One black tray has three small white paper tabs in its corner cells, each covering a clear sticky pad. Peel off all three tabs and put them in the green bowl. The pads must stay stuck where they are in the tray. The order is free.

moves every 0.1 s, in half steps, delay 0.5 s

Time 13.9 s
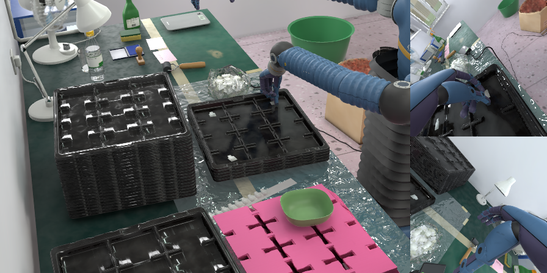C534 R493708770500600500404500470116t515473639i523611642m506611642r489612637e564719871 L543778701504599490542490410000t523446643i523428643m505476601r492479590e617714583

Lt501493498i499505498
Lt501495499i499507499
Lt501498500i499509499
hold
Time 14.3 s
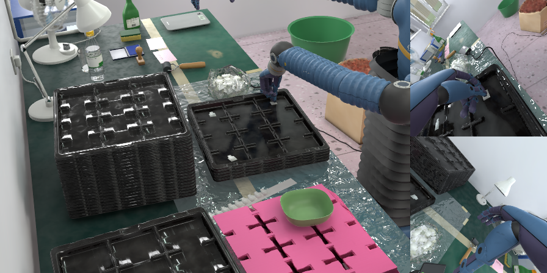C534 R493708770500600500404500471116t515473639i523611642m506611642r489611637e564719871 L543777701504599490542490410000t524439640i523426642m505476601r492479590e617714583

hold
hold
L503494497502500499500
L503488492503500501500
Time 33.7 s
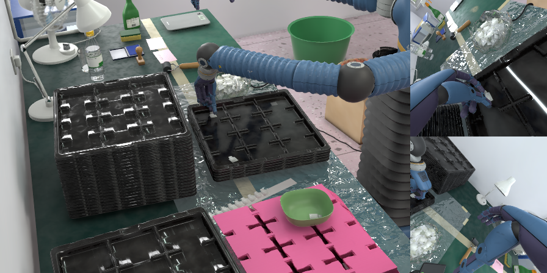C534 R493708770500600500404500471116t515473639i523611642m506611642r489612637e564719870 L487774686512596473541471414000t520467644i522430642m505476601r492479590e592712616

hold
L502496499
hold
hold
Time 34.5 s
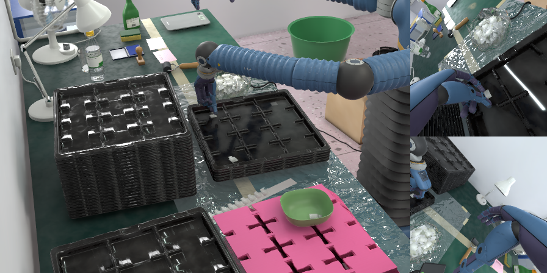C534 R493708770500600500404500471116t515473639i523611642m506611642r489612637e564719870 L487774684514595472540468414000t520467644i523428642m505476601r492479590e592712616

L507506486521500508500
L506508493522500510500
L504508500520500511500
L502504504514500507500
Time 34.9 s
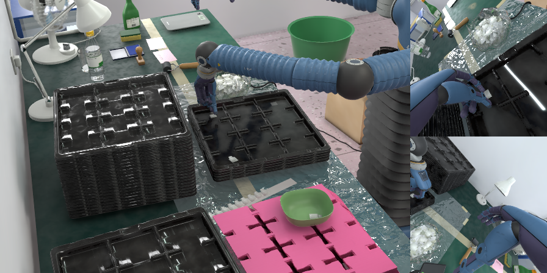C534 R493708770500600500404500471116t515473639i523611642m506611642r489612637e564719870 L487774684513595472541469414000t520467644i523428642m505476601r492479590e593713614

L502504505508500503500
hold
L503498501
hold
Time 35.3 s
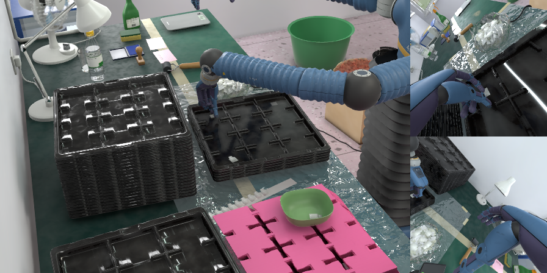C534 R493708770500600500404500471116t515473639i523611642m506611642r489612637e564719871 L488777683507599485542484411000t520467644i523428642m505476601r492479590e598719606

hold
Lt504472497
hold
L502496499t503478496
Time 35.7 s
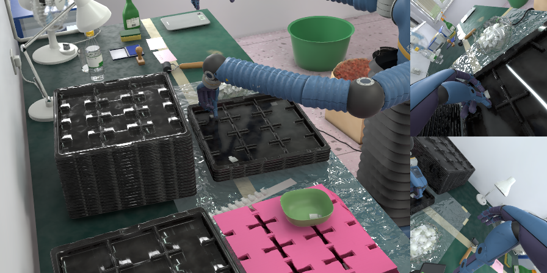C534 R493708770500600500404500471116t515473639i523611642m506611642r489612637e564719871 L487778684505599490542489410000t520467644i523428642m505476601r492479590e598721605

hold
Lt500496498
Lt500494498
Lt500493497i499502499
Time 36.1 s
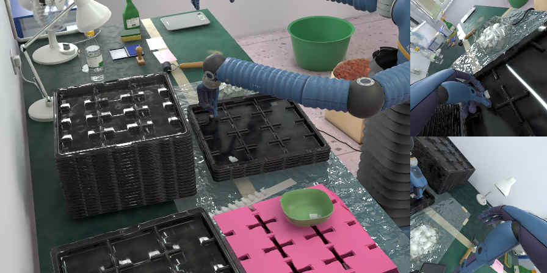C534 R493708770500600500404500470116t515473639i523611642m506611642r489612637e564719870 L487778684505599490542489410000t522453644i523428642m505476601r492479590e598722605

Li499503499
Li499505499
Lt501498500i499507499
hold
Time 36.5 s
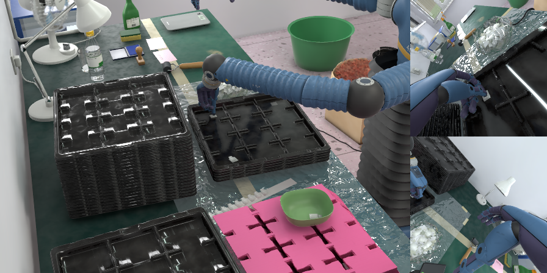C534 R493708770500600500404500471116t515473639i523611642m506611642r489612637e564719871 L487778684505599490542489410000t524440640i523427642m505476601r492479590e598722605

hold
L503492497503500501500e496500506
L505488491
L505482487503500503500
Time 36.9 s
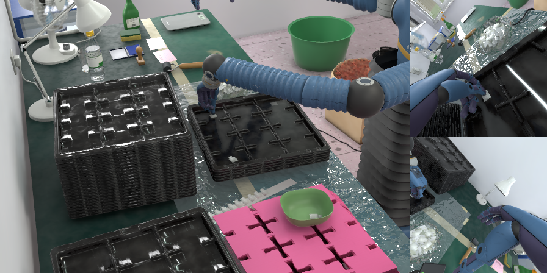C534 R493708770500600500404500471116t515473639i523611642m506611642r489612637e564719871 L487778684505599490542489410000t523438639i523426642m505476601r492479590e598722605

L506484484
L507482482503500501500
L507480482503500503500
L508474483
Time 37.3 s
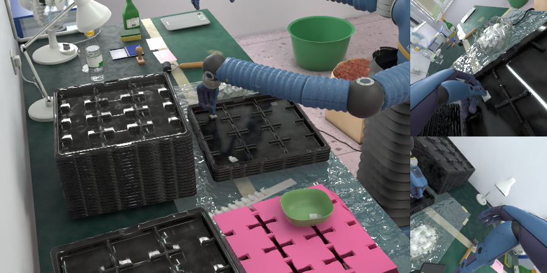C534 R493708770500600500404500471116t515473639i523611642m506611642r489612637e564719871 L487777684504600491542490410000t524439640i522428642m505476601r492479590e599720605

L507468486
L504462489
L503462492
L503470497e493488510
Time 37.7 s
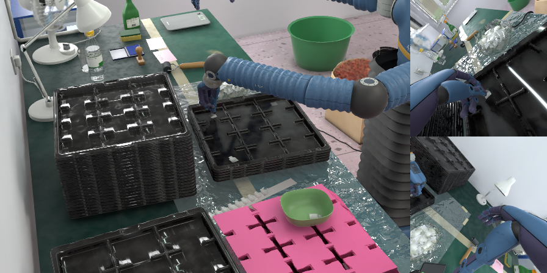C534 R493708770500600500404500471116t515473639i523611642m506611642r489612637e564719871 L488774681503600493543493410000t524440641i522428642m505476601r492479590e601720601

L504478498
hold
L502494499502500499500
hold
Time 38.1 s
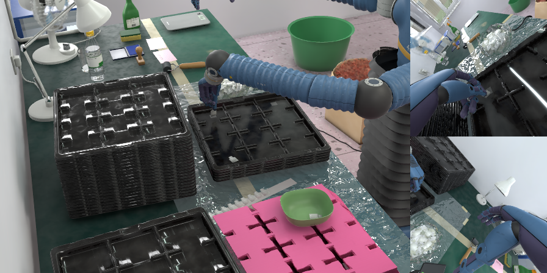C534 R493708770500600500404500471116t515473639i523611642m506611642r489612637e564719871 L489768678502600494543494410000t524440641i522428642m505476601r492479590e602718600

hold
hold
L509482485
L516468471
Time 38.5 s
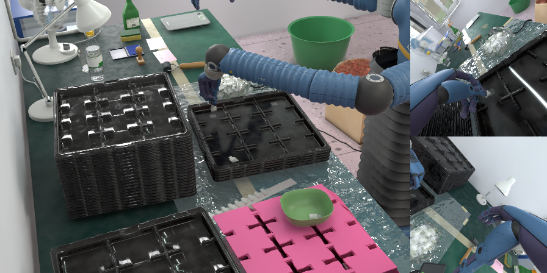C534 R493708770500600500404500471116t515473639i523611642m506611642r489612637e564719871 L489765678502600494543494410000t524440641i522428642m505476601r492479590e602716600

L524458450500498500500
L531458436500494500500e533486461
L538458418500488500500e544480450
L543462409500484500500e554486443
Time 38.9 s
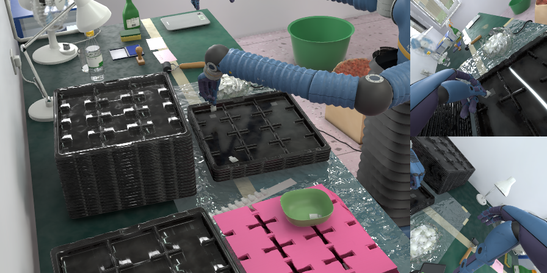C534 R493708770500600500404500471116t515473639i523611642m506611642r489612637e564719871 L489765678503600495543494410000t524440641i522428642m505476601r492479590e603716600

L547466403501480502500e562492438
L550474401501478502500e567494438
L550480401502476499500e570496441
L548478402502474499500e572494444
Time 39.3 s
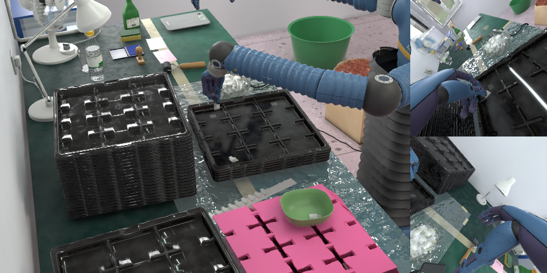C534 R493708770500600500404500471116t515473639i523611642m506611642r489612637e564719871 L494757667502600495545494411000t524440641i522428642m505476601r492479590e611712590

Re498502496 L550482401501472502500e572494446
L550486401501470502500e572500451
Re499498498 L552480400501470502500e575494456
L554496400500470500500e575502458
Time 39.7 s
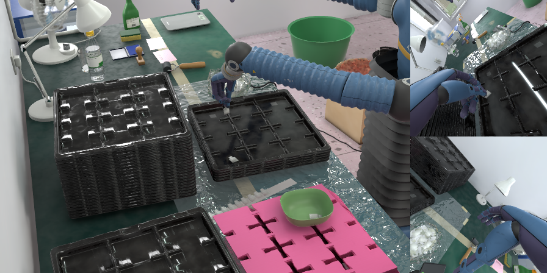C534 R493708770500600500404500471116t515473639i523611642m506611642r489612637e564719871 L503751647502600495558495419000t524440641i522428642m505476601r492479590e626709576

L550486401501468502500e575496462
L553496402502468499500e572504466
L550494401501468502500e569508469
L550492401501468502500e573504472
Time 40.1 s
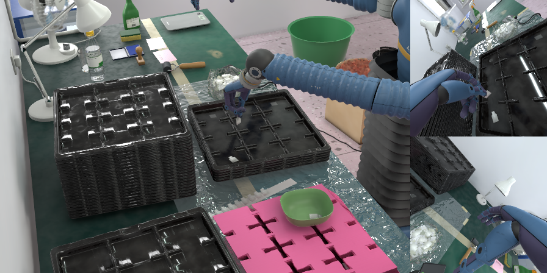C534 R493708770500600500404500470116t515473639i523611642m506611642r489612637e564720871 L513748626502600497574497433000t524440641i522428642m505476601r492479590e643708564

L550494401501468502500
L550492401501468502500
L550502401500470500500
L548502402500472500500e556508484
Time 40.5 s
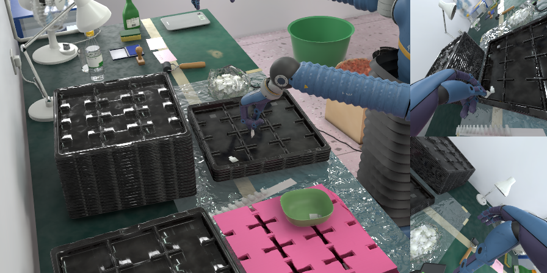C534 R493708770500600500404500471116t515473639i523611642m506611642r489612637e564719871 L524747605502600498587497452000t524440641i522428642m505476601r492479590e661708556

L548504402500474500500e556506488
L548504402498476501500e554510489
L547510403499478503500e551514491
L546518405501482502500e547516492
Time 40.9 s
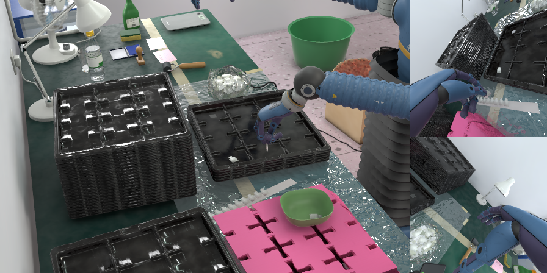C534 R493708770500600500404500471116t515473639i523611642m506611642r489612637e564719871 L534747584501600499596499474000t524440641i522428642m505476601r492479590e677710551

L545526408500486500500e539516494
L540532412499490498500e529514496
L531538432
L522540451
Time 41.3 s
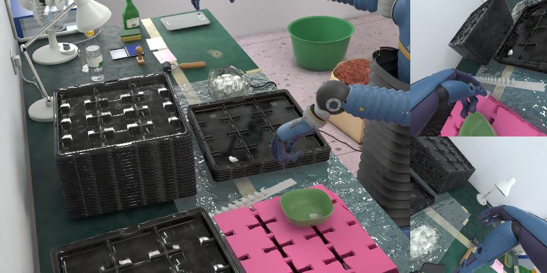C534 R493708770500600500404500471116t515473639i523611642m506611642r489612637e564719871 L544748562500600500600500492000t524440641i522428642m505476601r492479590e690711548

L514536472498500501500
L509528485
L503512497
L501502502
